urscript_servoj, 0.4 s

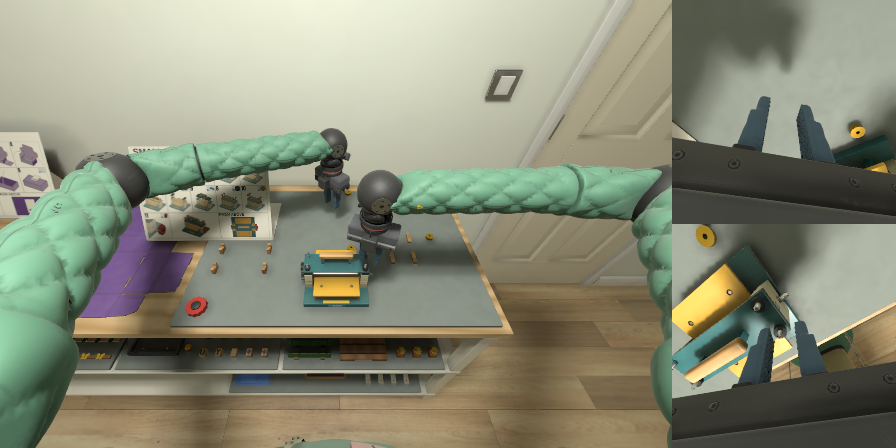R joints 81 43 -92 131 -102 88 110, 546 -86 144, 0 0 -100, -36 -93 0, 24. L joints 79 26 -90 91 80 -86 20, 816 13 101, 0 1 -100, -71 -70 0, 30. Torso joints 705. Base. Camera 147 -1 666, 71 0 -71, 0 -100 0
servoj([1.4056, 0.7468, -1.6135, 2.2879, -1.7721, 1.5360, 1.9197]) # right
rq_move(199) # right
servoj([1.3857, 0.4569, -1.5674, 1.5886, 1.3948, -1.4993, 0.3461]) # left
rq_move(185) # left
set_torso([0.705])
set_base([0.000, 0.000, 0.0000])

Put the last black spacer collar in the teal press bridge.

servoj([1.4484, 0.8495, -1.6418, 2.2278, -1.7428, 1.4919, 1.1293]) # right
servoj([1.3735, 0.2554, -1.5736, 1.3095, 1.3846, -1.4685, 0.2722]) # left
set_torso([0.703])
set_base([0.000, 0.000, 0.0008])
